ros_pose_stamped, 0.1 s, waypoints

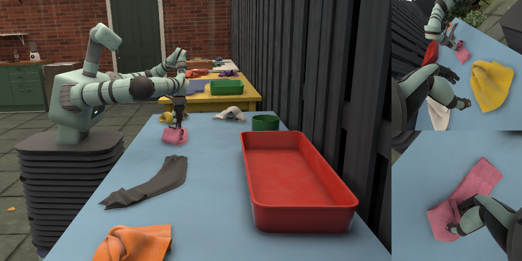R 516 -138 44, -6 -82 -57, 4 57 -82, 22, tips 13 22 104, 18 57 105, 3 57 105. L 511 254 152, 0 0 -100, -21 98 0, 50, tips 13 -8 105, 18 -71 105, 3 -71 105. Base. Camera 684 -1428 425, -6 96 -29, 100 5 -4
right_pose: {position: {x: 0.5164, y: -0.1379, z: 0.0444}, orientation: {x: -0.032, y: -0.886, z: 0.463, w: 0.017}}
right_gripper: {position: 0.0223}
right_thumb: {thumb_x: 0.0127, thumb_y: 0.0218, thumb_z: 0.1044}
right_index: {index_x: 0.0177, index_y: 0.0567, index_z: 0.1053}
right_middle: {middle_x: 0.0032, middle_y: 0.0568, middle_z: 0.1052}
left_pose: {position: {x: 0.5115, y: 0.2541, z: 0.1521}, orientation: {x: -0.107, y: 0.994, z: 0.001, w: 0.001}}
left_gripper: {position: 0.0498}
left_thumb: {thumb_x: 0.0126, thumb_y: -0.0082, thumb_z: 0.1047}
left_index: {index_x: 0.0177, index_y: -0.0705, index_z: 0.1054}
left_middle: {middle_x: 0.0034, middle_y: -0.0707, middle_z: 0.1052}
base: {forward: 0.0000, left: 0.0000, turn_left: 0.000}

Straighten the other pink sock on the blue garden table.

right_pose: {position: {x: 0.5165, y: -0.1233, z: 0.0555}, orientation: {x: -0.036, y: -0.884, z: 0.466, w: 0.020}}
right_gripper: {position: 0.0264}
right_thumb: {thumb_x: 0.0127, thumb_y: 0.0188, thumb_z: 0.1044}
right_index: {index_x: 0.0177, index_y: 0.0597, index_z: 0.1053}
right_middle: {middle_x: 0.0032, middle_y: 0.0598, middle_z: 0.1052}
left_pose: {position: {x: 0.5118, y: 0.2538, z: 0.1518}, orientation: {x: -0.110, y: 0.994, z: 0.003, w: 0.000}}
left_gripper: {position: 0.0497}
left_thumb: {thumb_x: 0.0129, thumb_y: -0.0082, thumb_z: 0.1049}
left_index: {index_x: 0.0177, index_y: -0.0707, index_z: 0.1054}
left_middle: {middle_x: 0.0035, middle_y: -0.0703, middle_z: 0.1052}
base: {forward: 0.0000, left: 0.0002, turn_left: 0.000}
